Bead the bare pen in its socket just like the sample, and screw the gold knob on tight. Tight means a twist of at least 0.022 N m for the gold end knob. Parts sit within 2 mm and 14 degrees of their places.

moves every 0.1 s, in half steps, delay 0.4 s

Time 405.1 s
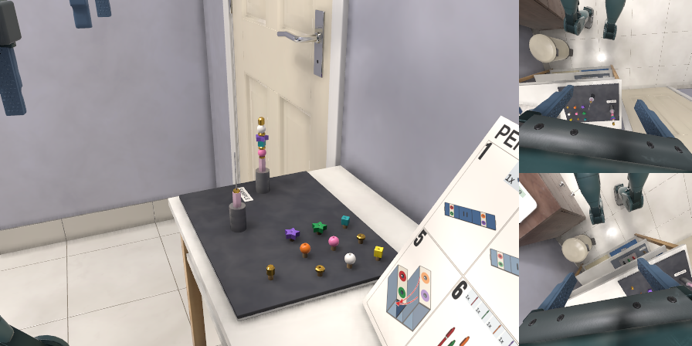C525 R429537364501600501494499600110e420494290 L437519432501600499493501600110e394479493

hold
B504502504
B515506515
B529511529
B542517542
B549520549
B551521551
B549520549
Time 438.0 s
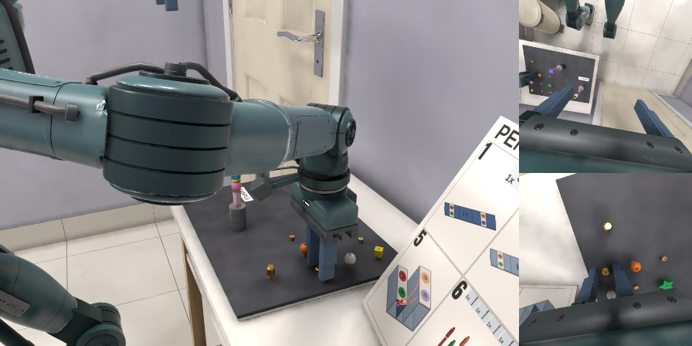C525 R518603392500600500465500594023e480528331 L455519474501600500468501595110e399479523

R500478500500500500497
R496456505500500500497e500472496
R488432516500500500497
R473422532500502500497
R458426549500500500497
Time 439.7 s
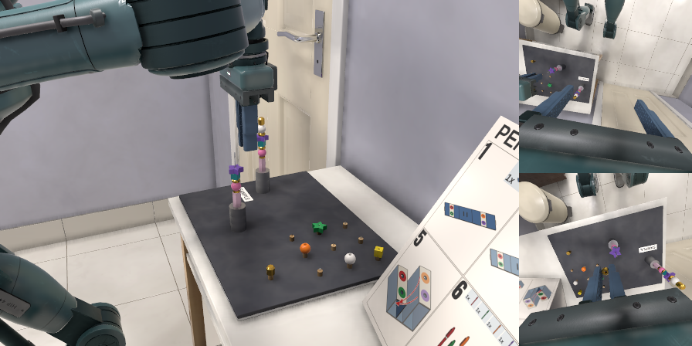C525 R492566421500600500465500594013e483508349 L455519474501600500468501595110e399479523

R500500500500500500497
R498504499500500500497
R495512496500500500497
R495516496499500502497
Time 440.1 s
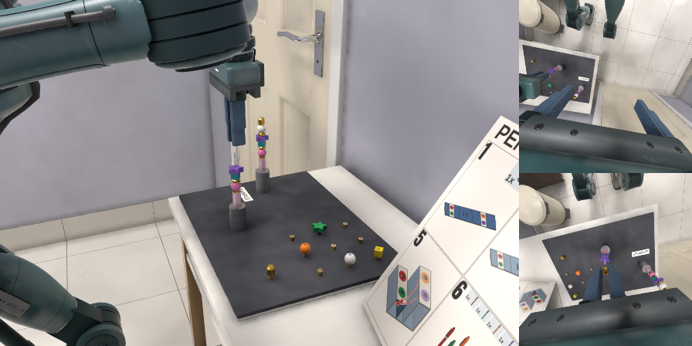C525 R487565426500600500465500594013e483508352 L455519474501600500468501595110e399479523

R496516498500500500497
R497518501500500500497
R500522500500500500497
R500528500500500500497
R500530500500500500497
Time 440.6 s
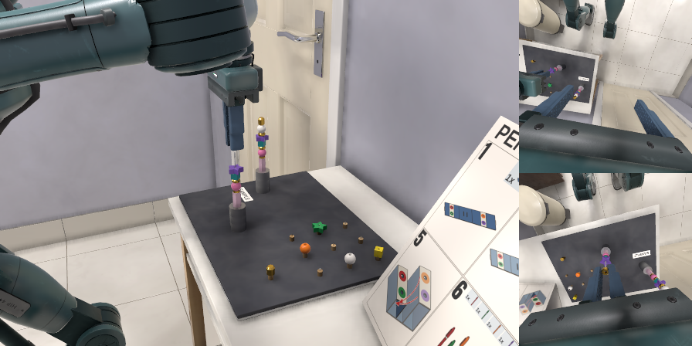C525 R486567426500600500465500594013e483509352 L455519474501600500468501595110e399479523

R500522500500500500505
R500512500
hold
hold
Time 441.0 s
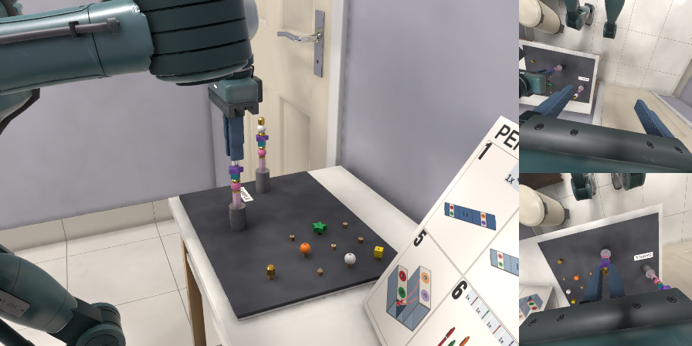C525 R486572426500600500465500594013e484512352 L455519474501600500468501595110e399479523

hold
R500498500500500500517
hold
hold
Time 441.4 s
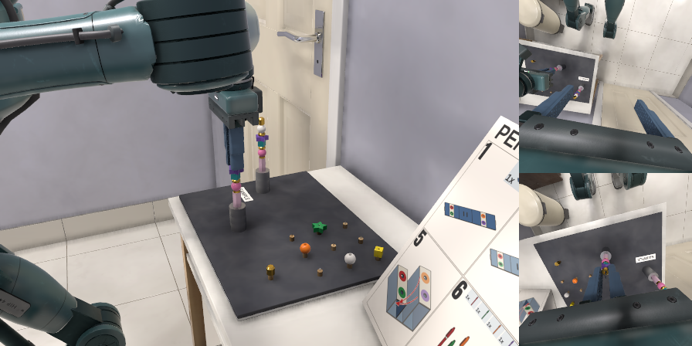C525 R486576426500600500465500594013e484513352 L455519474501600500468501595110e399479523

hold
hold
hold
R508496502
R517490506
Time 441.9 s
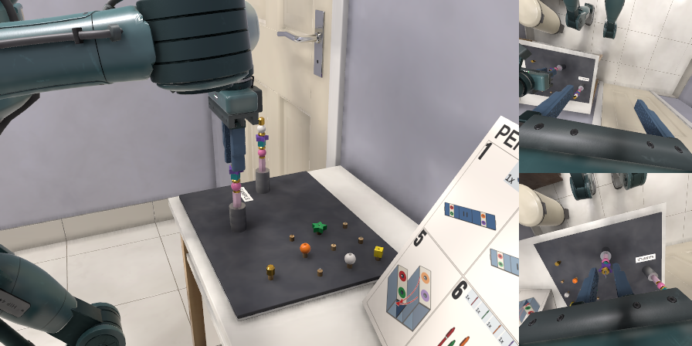C525 R486575426500600500465500594030e484513352 L455519474501600500468501595110e399479523

R530486510
R545488513
R557500497
R564518469
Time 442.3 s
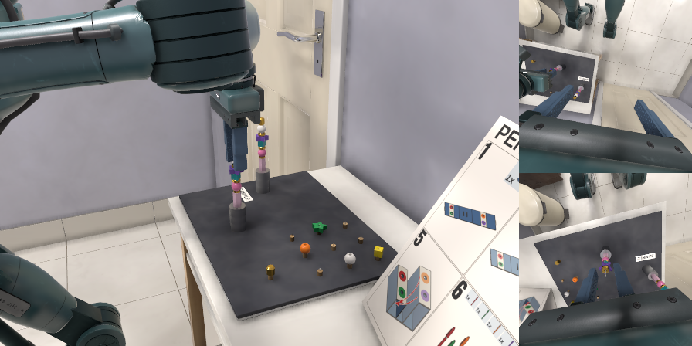C525 R487575426500600500465500594030e484513352 L455519474501600500468501595110e399479523

R569532445
R571536437
R567538435e497516461
R567538437e496512467
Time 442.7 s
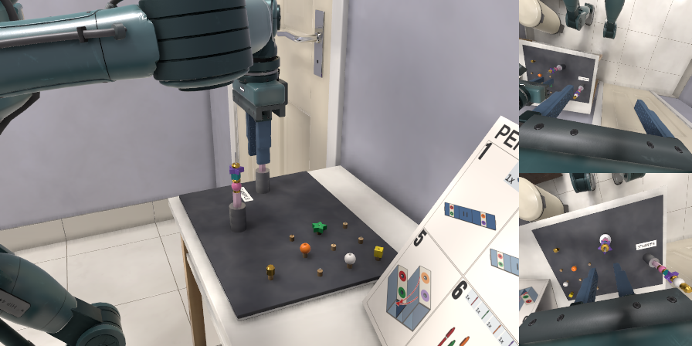C525 R496573427500600500465500594030e484513354 L455519475501600500468501595110e399479523

R567538437
R567538435
R560540440
R546548456
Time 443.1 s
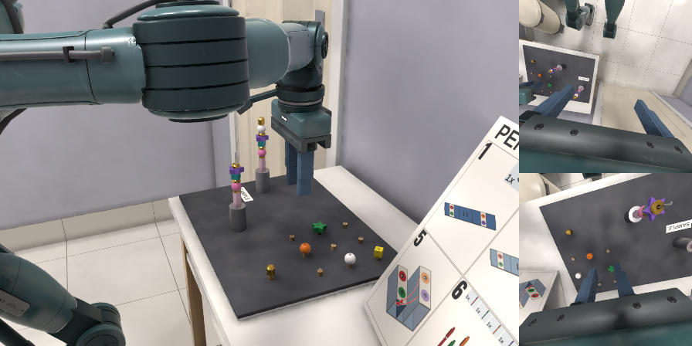C525 R513582413500600500465500594030e484517346 L455519474501600500468501595110e399479523

R529552472
R513550486
R504540495
R503532499
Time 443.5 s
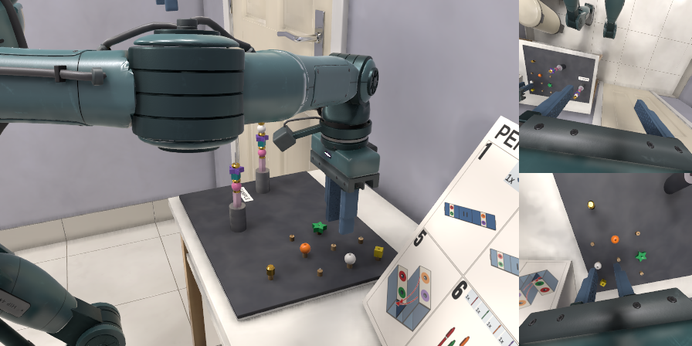C525 R526590399500600500465500594030e483522341 L455519474501600500468501595110e399479523

R500522500
R499510502
hold
hold
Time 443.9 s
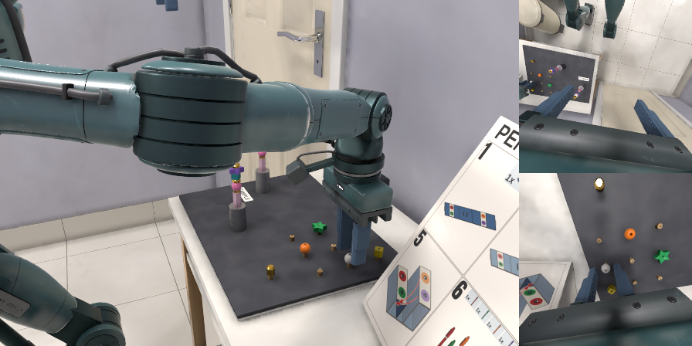C525 R530600396500600500465500594030e483527341 L455519474501600500468501595110e399479523

hold
R500500500500498500481
hold
hold
hold
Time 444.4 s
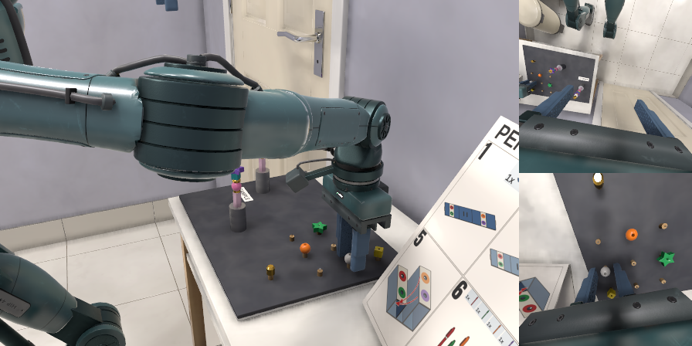C525 R530603397500600500465500594030e483528342 L455519474501600500468501595110e399479523

hold
hold
R500494500
R500482500
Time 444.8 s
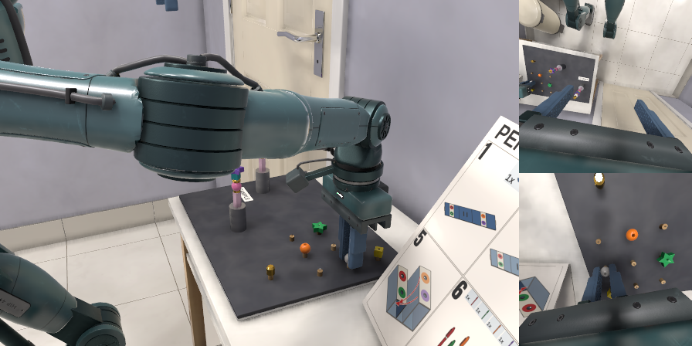C525 R530603397500600500465500594015e483528342 L455519474501600500468501595110e399479523

R496462505
R487440509
R472432520
R453434533
R440438542
R436442544
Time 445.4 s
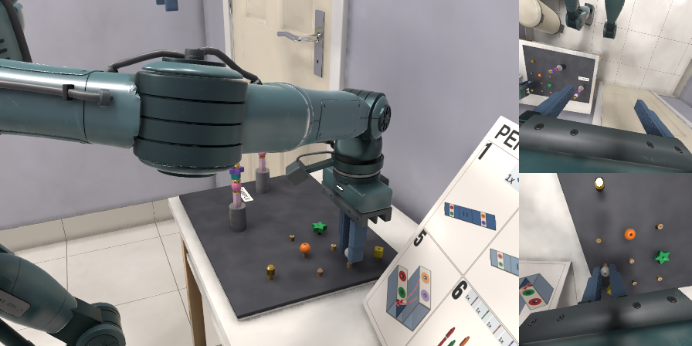C525 R529598397500600500465500594015e483526341 L455519474501600500468501595110e399479523

R435442546e501468512
R435442546e500462518
R435446546
R432448547499502502500
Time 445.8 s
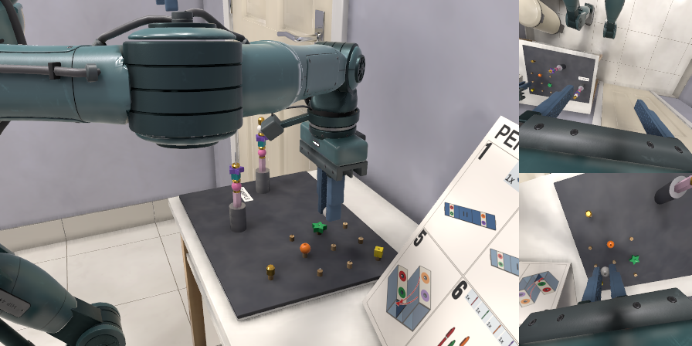C525 R520584403501600500465500594015e483519339 L455519474501600500468501595110e399479523

R432456549
R430474548
R440488542502500501500
R456498532
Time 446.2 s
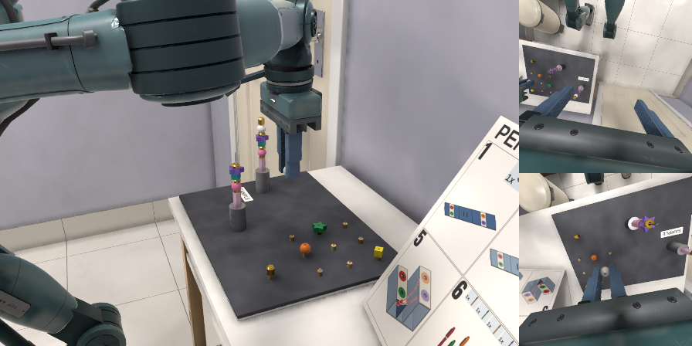C525 R507573412500600500464500593015e483512343 L455520475501600500468501595110e399479523

R475502519
R489502508
hold
hold
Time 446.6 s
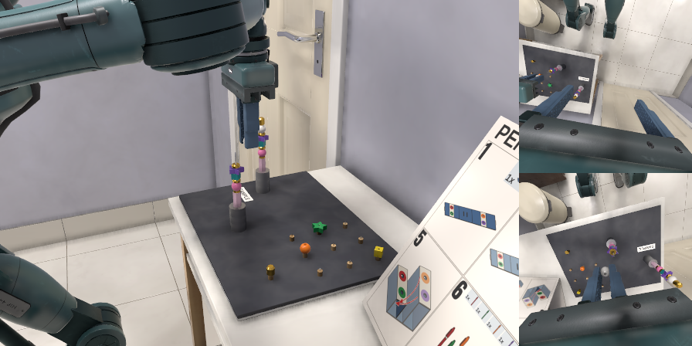C525 R491565424500600500465500594015e483508350 L455519475501600500468501595110e399479523

hold
R498508499
R496514498
R496516498
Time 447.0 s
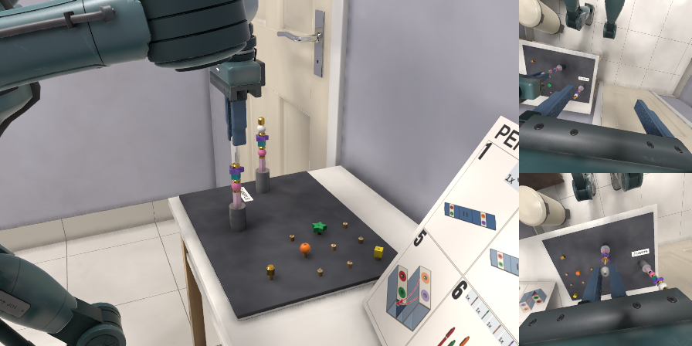C525 R487565426500600500465500594015e483508352 L455519474501600500468501595110e399479523

R498516499
R500518500
R500518500
R500522500
R498524499
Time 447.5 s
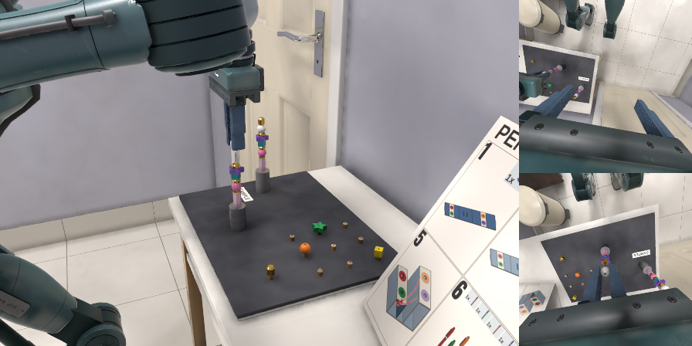C525 R487567426500600500465500594015e483509352 L455519474501600500468501595110e399479523

R498516499
hold
hold
R500498500500500500512
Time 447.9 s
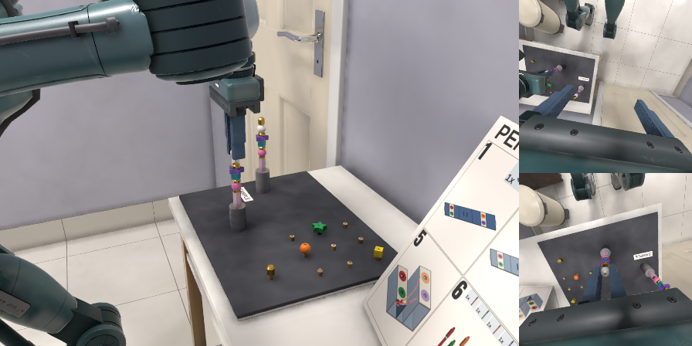C525 R487572426500600500465500594015e484511352 L455519474501600500468501595110e399479523

hold
hold
hold
R500498500
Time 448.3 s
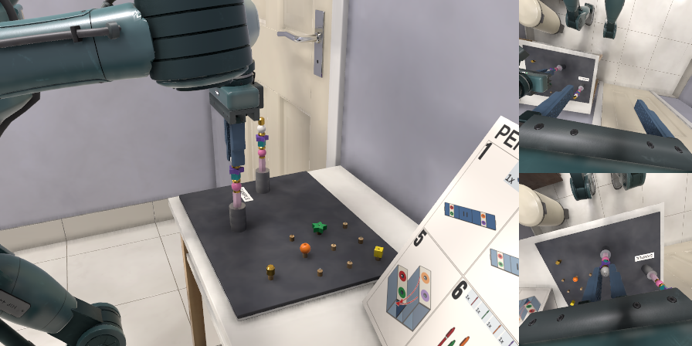C525 R486574426500600500465500594015e484512352 L455519474501600500468501595110e399479523

R500484500
R501470498
R508464484
R514470467
R522498442e493496445
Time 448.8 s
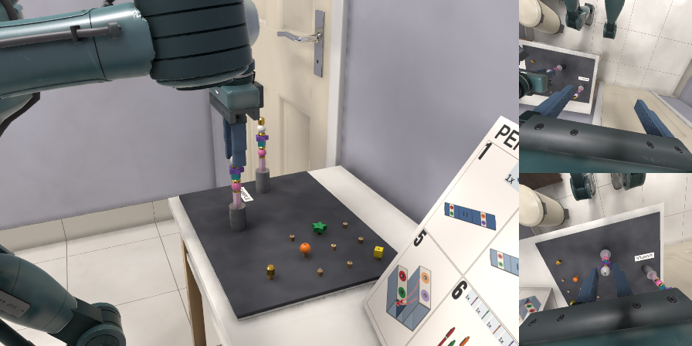C525 R486574426500600500465500594027e484512352 L455519474501600500468501595110e399479523

R528532425e491512431
R531556419e489526428
R529566423
R527568426
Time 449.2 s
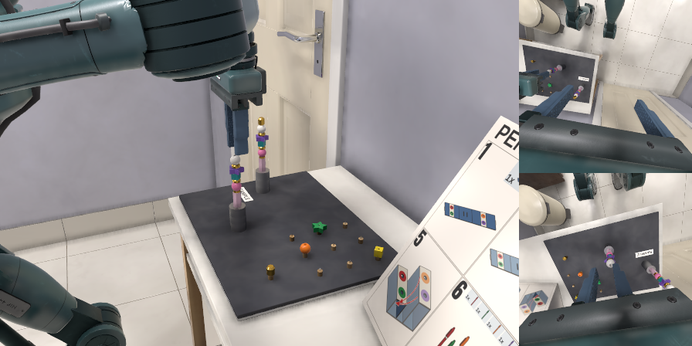C525 R488567424500600500465500594027e483509348 L455519475501600500468501595110e399479523

R526570428
R521570439
R516568454
R511560474
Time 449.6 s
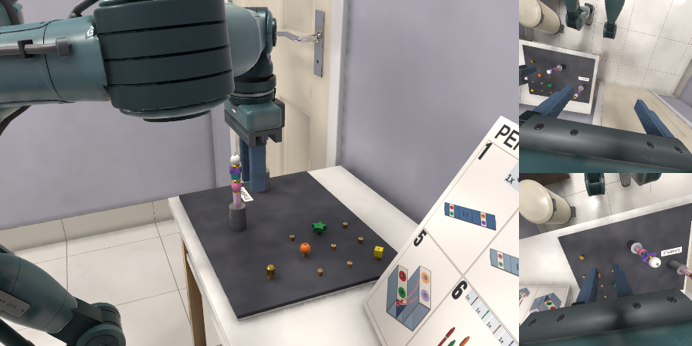C525 R494577406500600500465500594027e480514333 L455520474501600500468501595110e399479523

R503552488
R502542496
R501532498
R500516500
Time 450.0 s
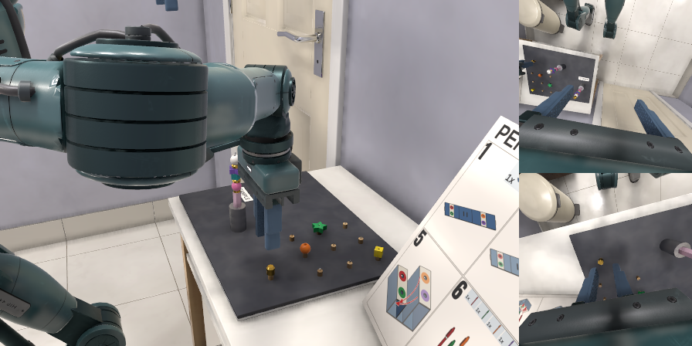C525 R499592392500600500465500594027e477521323 L455519474501600500468501595110e399479523

hold
R499500502500498500500
hold
hold
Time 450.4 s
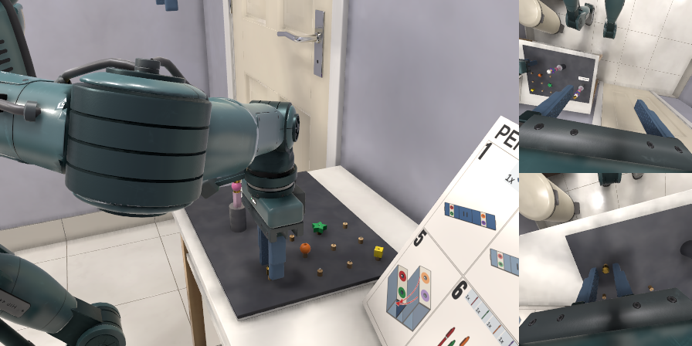C525 R500602391500600500466500594027e477525323 L455519474501600500468501595110e399479523

R500500500500500500482
hold
hold
hold
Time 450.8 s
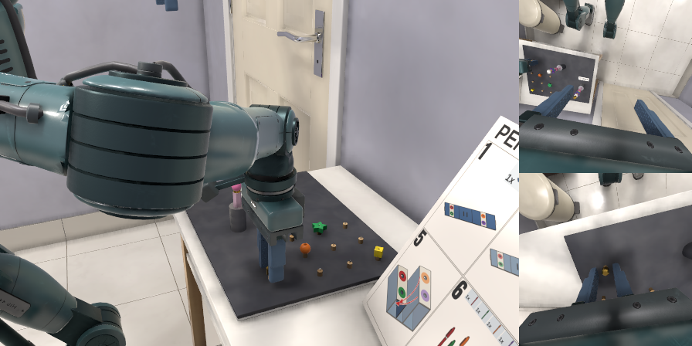C525 R500602391500600500465500594027e477526323 L455519474501600500468501595110e399479523

R500498500
R500486500
R499470502
R498450508e501472498
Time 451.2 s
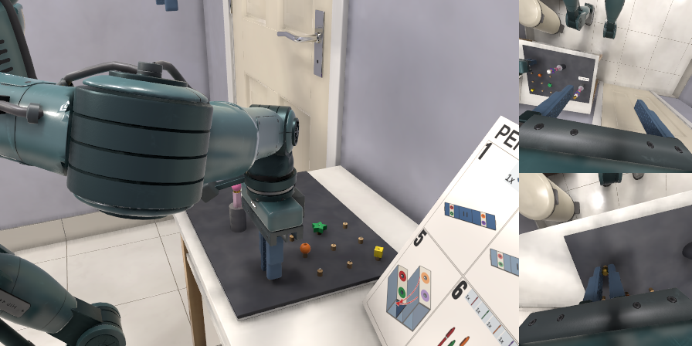C525 R500603391500600500465500594012e477526323 L455519474501600500468501595110e399479523

R496434518
R489424537
R482424551
R481426557
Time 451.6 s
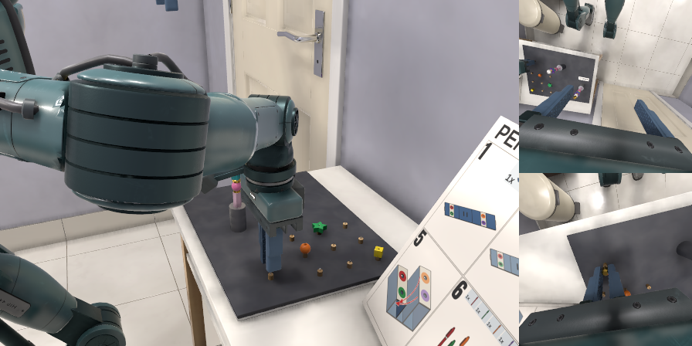C525 R500598391500600500465500594012e477524323 L455519474501600500468501595110e399479523

R481426562500502500500
R480430564
R477436569e511464559
R475454574e510472565
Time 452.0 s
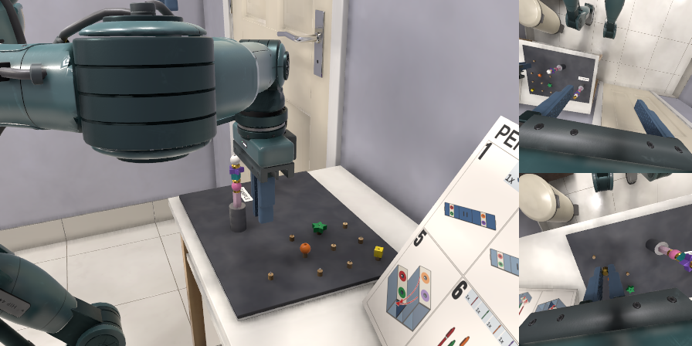C525 R497582400500600500465500594012e479517327 L455519474501600500468501595110e399479523

R474472576e509480573
R479490561
R487500540
R492502521
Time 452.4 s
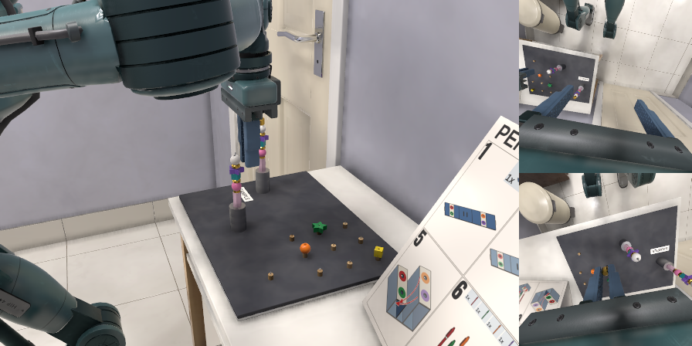C525 R492568412500600500465500594012e482510339 L455519474501600500468501595110e399479523

hold
hold
hold
hold
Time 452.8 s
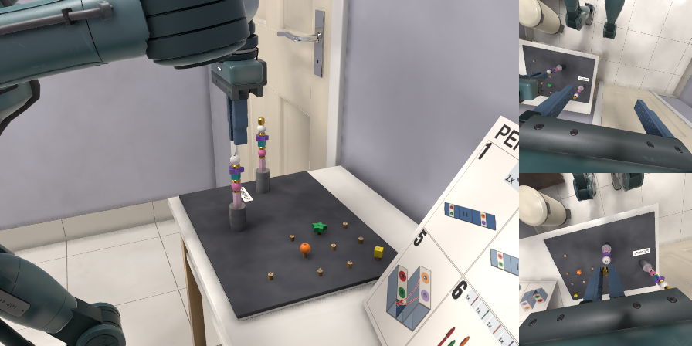C525 R488565426500600500465500594012e483507351 L455519474501600500468501595110e399479523

R496508498
R493514496
R495516497
R498514499
R498514499
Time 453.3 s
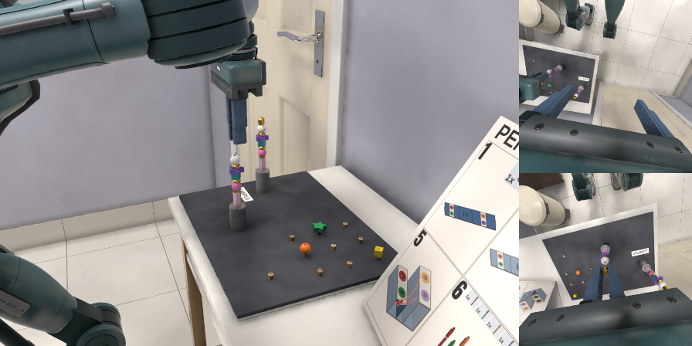C525 R487565426500600500465500594012e483507352 L455519474501600500468501595110e399479523

R498512499
R500508500
hold
hold
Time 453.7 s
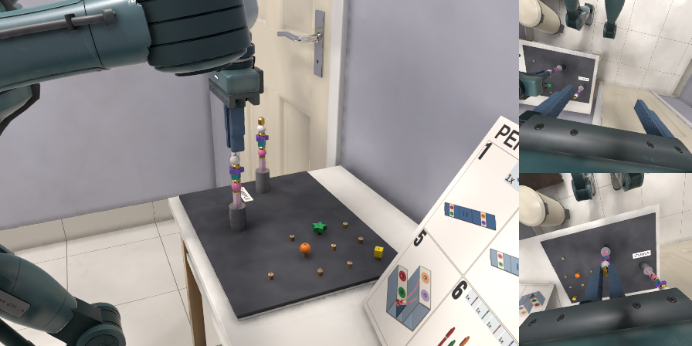C525 R487568426500600500465500594012e483509352 L455519474501600500468501595110e399479523

R500502500500514500500
R500502500500534500500
R500502500500564500500
R500502500500590500500
R501502498498600499500e498488499
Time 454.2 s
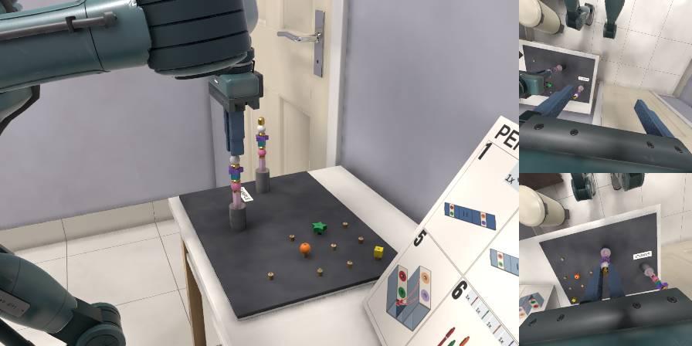C525 R486569426500600500465500594012e483510352 L455519474501600500468501595110e399479523

R501502498498602499500
R500502500501602498500
R500502500501602498500
R500502500500602500500e497486501
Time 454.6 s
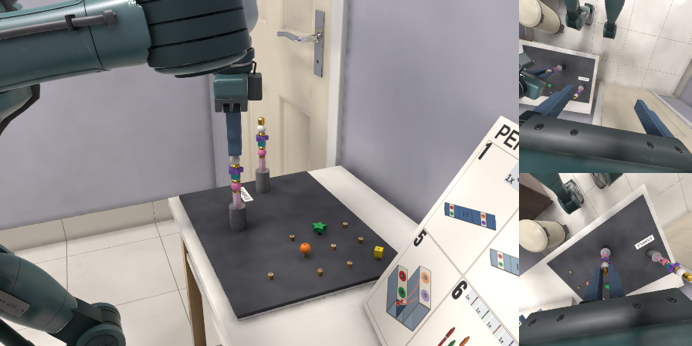C525 R486569426500600500509500600012e483509351 L455519474501600500468501595110e399479523

R500502500500602500500
R500502500498602499500
R501502498498600499500
R501502498500600500500
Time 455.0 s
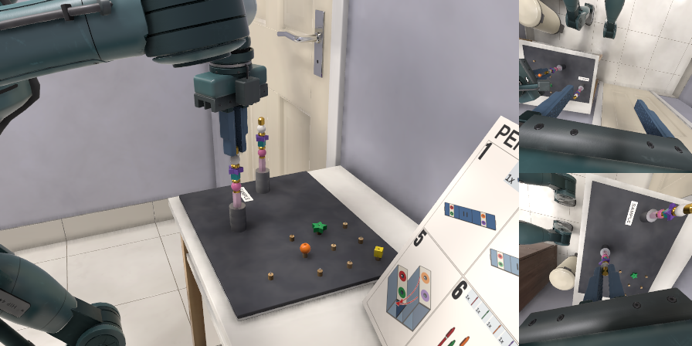C525 R486569426500600500576500565012e483507352 L455519474501600500468501595110e399479523

R500502500501602498500e496484503
R500502500499600497500
R500502500498602499500
R501502498500600500500
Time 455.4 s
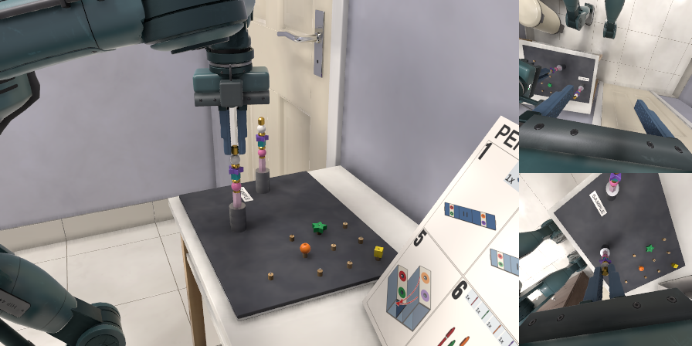C525 R486569426500600500600500494012e482504352 L455519474501600500468501595110e399479523

R501502498501600498500
R500502500499602497500e495482506
R500502500498602499500
R502500501500602500500
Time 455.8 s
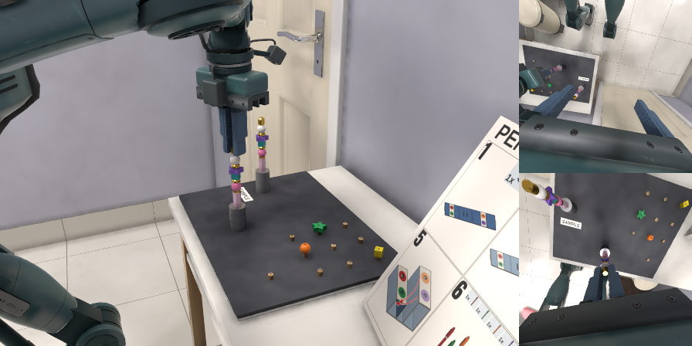C525 R486569426500600500567500426012e482501353 L455519475501600500468501595110e399479523

R502500501500600500500
R500500500498600499500e494480508
R500500500498602499500
R500500500501602498500
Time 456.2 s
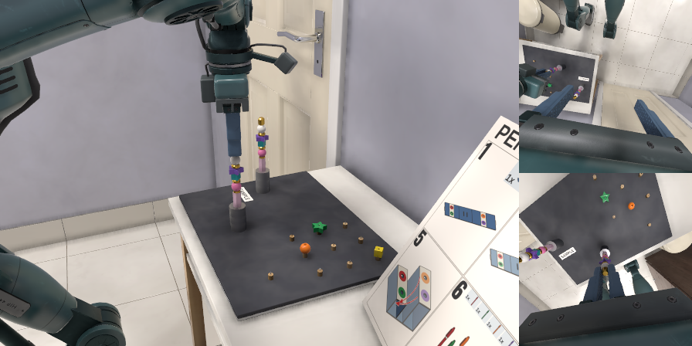C525 R486569426500600500497500400012e481498353 L455519475501600500468501595110e399479523

R502500501501594498500
R500500500500558500500
R500500500500520500500
hold
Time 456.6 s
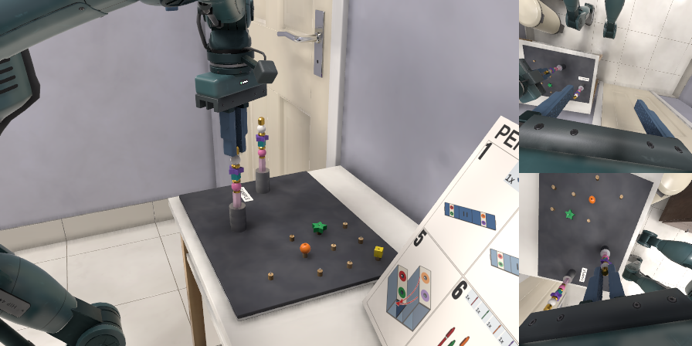C525 R486570426500600500429499430012e480495355 L455519475501600500468501595110e399479523

R500500500500500500500
R500500500500498500509
R500500500500490500500
R500500500500476500500
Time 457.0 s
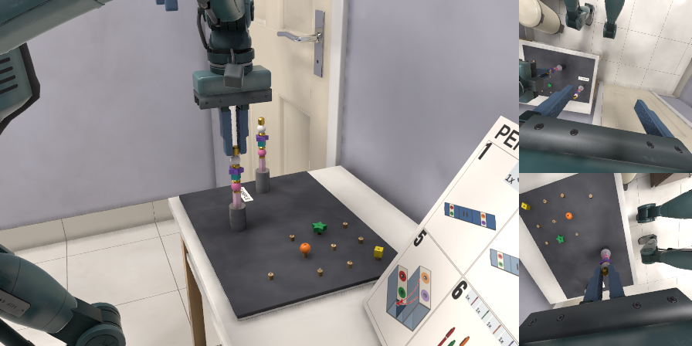C525 R486570426500600500405500468012e479493355 L455519475501600500468501595110e399479523

R500500500500442500500
R500500500500408500500
R500502500499394502500
R500500500499392502500e505516498
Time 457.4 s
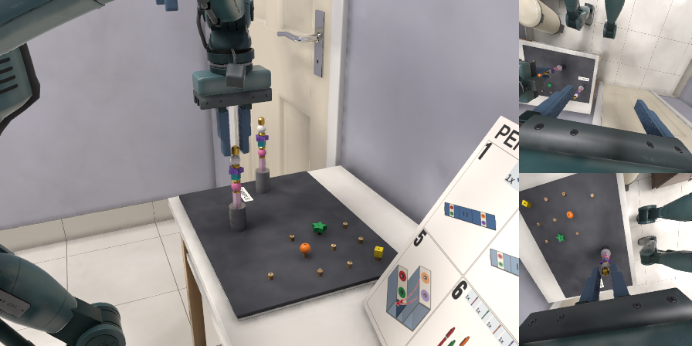C525 R486570426500600500407500463021e479493355 L455519474501600500468501595110e399479523

R500500500500392500500
R500500500502390501500
R500500500502392501500
R500500500500392500500e504512497
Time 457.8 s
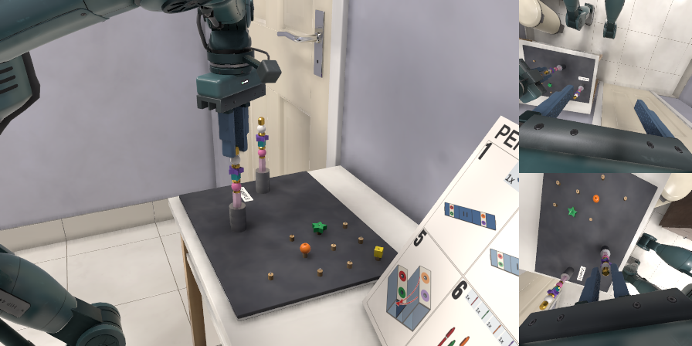C525 R486570426500600500450499413021e480496354 L455519474501600500468501595110e399479523

R498502499500392500500
R500500500499392502500
R502500501499390502500
R500500500500390500500e502508496
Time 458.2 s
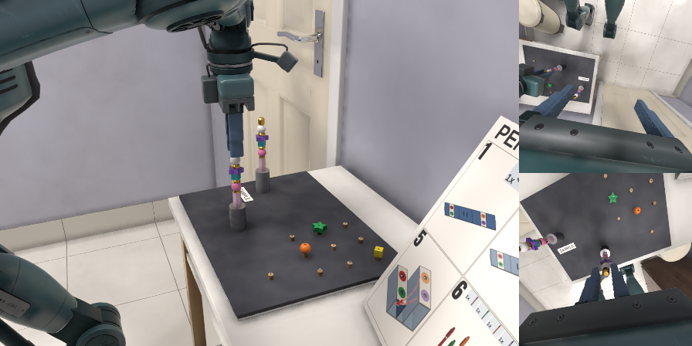C525 R486569426500600500520500402021e481500353 L455519474501600500468501595110e399479523

R500500500502392501500
R500500500502392501500
R500500500499392502500
R500500500499392502500
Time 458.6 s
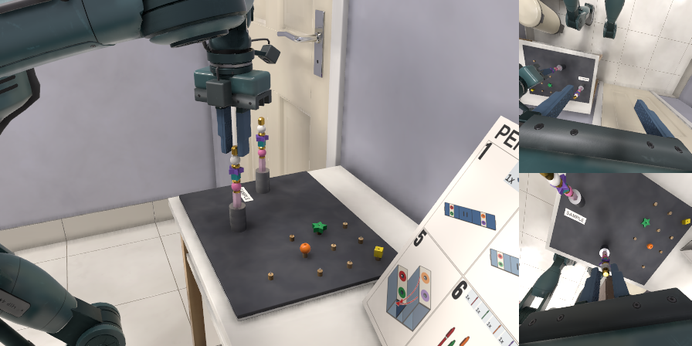C525 R486570426500600500590500457021e482503353 L455519474501600500468501595110e399479523

R500500500500390500500e502510496
R500500500500390500500
R502500501500390500500
R502500501501392503500e501506498
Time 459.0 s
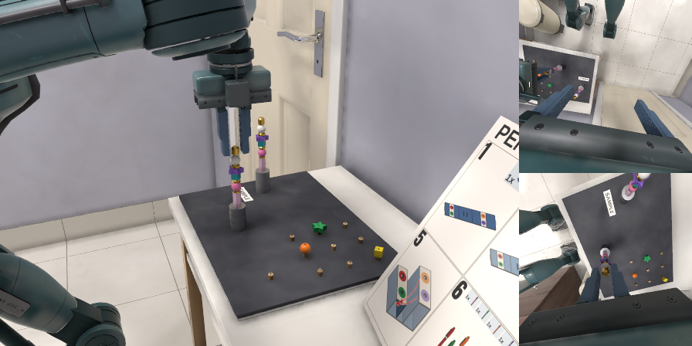C525 R486570426500600500593500537021e483506352 L455519474501600500468501595110e399479523

R500500500501392503500
R499500502500392500500
R499502502500390500500
R499500502500390500500
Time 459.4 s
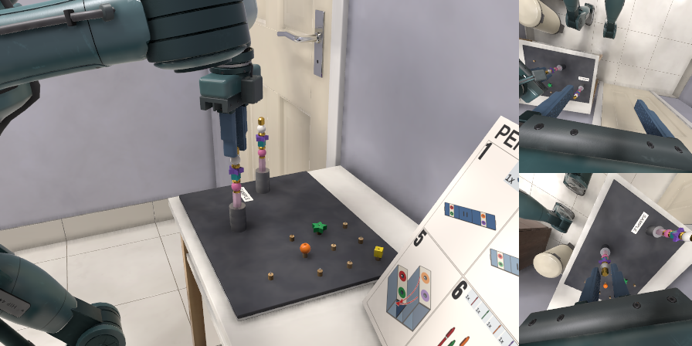C525 R486570426501600500545500590021e483508352 L455519474501600500468501595110e399479523

R500500500500392500500
R498500499499400502500e500500500
R500500500499436502500
R500500500500478500500
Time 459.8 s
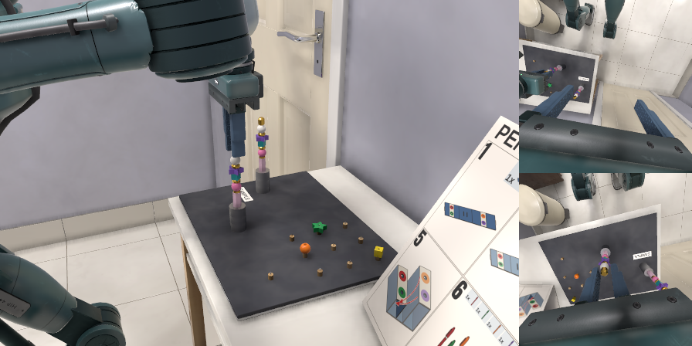C525 R486570426500600500455500589021e483510352 L455519475501600500468501595110e399479523

R500500500
hold
R500500500500502500488
R500500500500516500500
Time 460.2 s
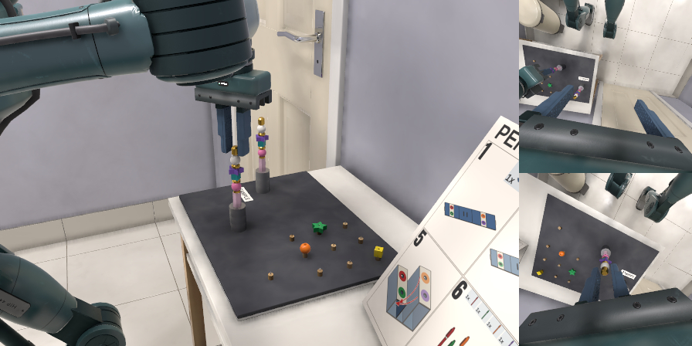C525 R486570426500600500414500551021e484511352 L455519474501600500468501595110e399479523

R500500500500536500500
R500500500500566500500
R500500500500594500500
R500500500501606498500
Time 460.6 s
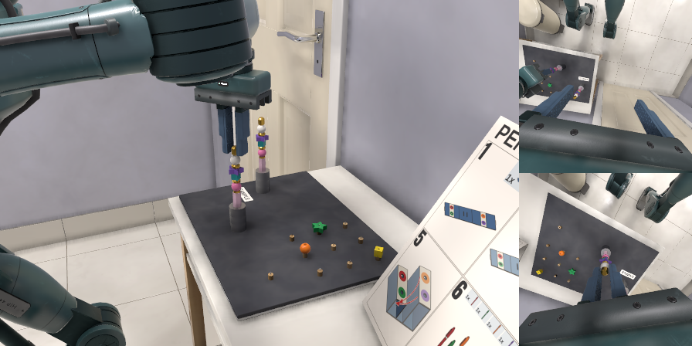C525 R486570426500600500414500551012e484511352 L455519474501600500468501595110e399479523

R500500500499608497500
R501500498500610500500e498488499
R501500498500610500500
R500500500500610500500
